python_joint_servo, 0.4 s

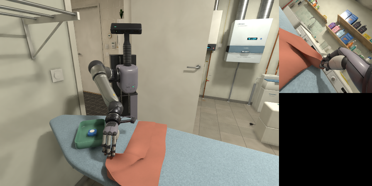R joints 118 22 23 72 -148 -37 126, 738 -247 918, 55 -20 -81, 76 -27 59, 0, tips 12 36 105, 18 42 106, 3 41 107, -11 38 102. Torso joints 680. Camera 1124 -288 1279, -88 33 -33, 34 94 1
arm.servo_j([2.062, 0.384, 0.407, 1.264, -2.592, -0.644, 2.203])
arm.gripper.move(0.000)
arm.move_thumb(0.012, 0.036, 0.105)
arm.move_index(0.018, 0.042, 0.106)
arm.move_middle(0.003, 0.041, 0.107)
arm.move_ring(-0.011, 0.038, 0.102)
torso.move(0.680)

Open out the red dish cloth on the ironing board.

arm.servo_j([2.164, 0.375, 0.294, 1.235, -2.261, -0.388, 1.931])
arm.move_thumb(0.017, 0.071, 0.086)
arm.move_index(0.015, 0.021, 0.095)
arm.move_middle(0.004, 0.029, 0.100)
